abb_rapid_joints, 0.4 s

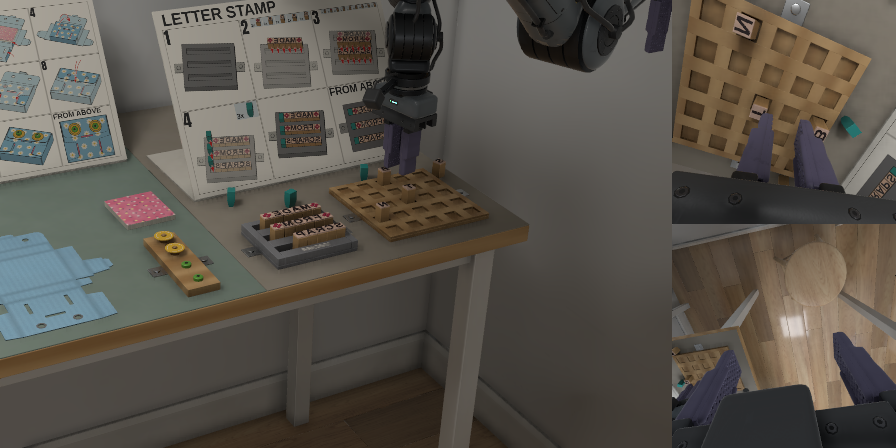R joints 44 -14 -15 63 1 -109 20, 617 -31 317, 0 0 -100, 0 -100 0, 94. L joints 38 48 -72 88 -64 -31 129, 391 291 65, -1 0 -100, -19 98 0, 24. Torso joints 772. Base. Camera -544 -1035 794, 47 75 -46, 86 -51 5
T_ROB_R: MoveAbsJ [43.7,-14.3,-15.1,63.2,1.3,-108.7,19.5], vmax, fine, tool0;
T_ROB_R: g_MoveTo 94.0;
T_ROB_L: MoveAbsJ [38.4,47.6,-72.2,87.9,-64.1,-30.9,128.7], vmax, fine, tool0;
T_ROB_L: g_MoveTo 23.8;
Set_torso [771.6];
Set_base [0.0,0.0,0.0];

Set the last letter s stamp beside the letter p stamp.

T_ROB_R: MoveAbsJ [43.6,-14.3,-15.1,63.2,1.3,-108.7,19.5], vmax, fine, tool0;
T_ROB_L: MoveAbsJ [44.9,40.2,-70.0,66.4,-64.6,-24.8,119.6], vmax, fine, tool0;
Set_base [-0.1,0.0,0.0];
